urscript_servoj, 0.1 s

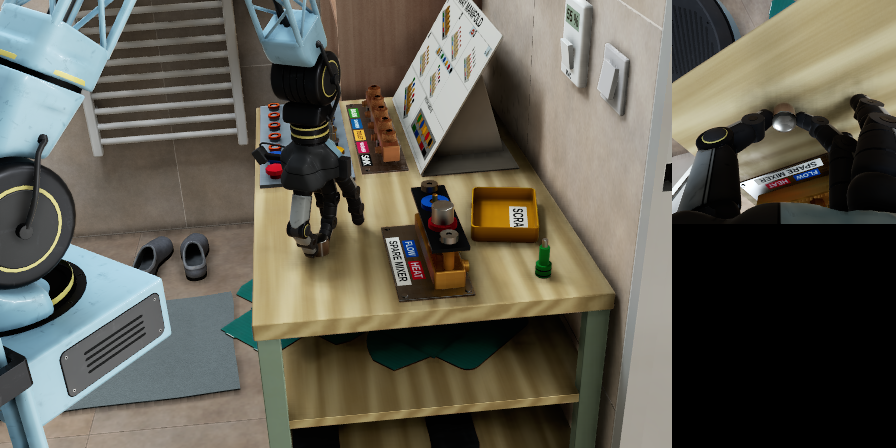R joints 7 35 8 122 -11 24 -1, 604 -3 28, 0 1 -100, 99 17 0, 26, tips 0 -25 175, 30 95 176, 0 24 177, -30 95 176. Torso joints 486. Camera -374 -780 724, 70 53 -47, 58 -82 -6
servoj([0.1301, 0.6130, 0.1433, 2.1257, -0.1903, 0.4122, -0.0095])
rq_move(211)
set_thumb([0.000, -0.025, 0.175])
set_index([0.030, 0.095, 0.176])
set_middle([0.000, 0.024, 0.177])
set_ring([-0.030, 0.095, 0.176])
set_torso([0.486])

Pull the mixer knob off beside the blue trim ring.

servoj([0.1295, 0.6148, 0.1428, 2.1254, -0.1892, 0.4111, -0.0074])
rq_move(221)
set_thumb([0.000, -0.026, 0.175])
set_middle([0.000, 0.024, 0.178])
